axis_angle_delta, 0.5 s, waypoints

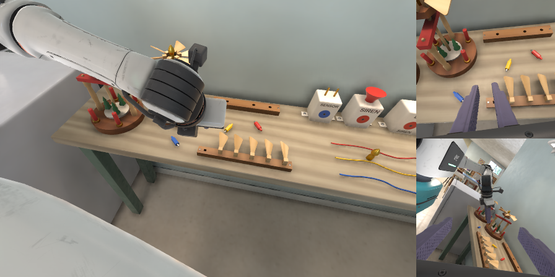R 327 -279 264, 8 99 -7, 90 -4 43, 128. L 453 198 127, 59 18 -79, 29 -96 -1, 25. Base. Head 24 49. Camera 141 32 467, 60 27 -75, 41 -91 0

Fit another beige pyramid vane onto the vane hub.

right position: 0.0 0.0 0.0; rotation: 1.00 -0.05 0.05 0.1
left position: 1.5 -5.5 -7.7; rotation: 0.00 -0.21 -0.98 4.7; gripper: 2.8
base: 0.0 0.0 0.0
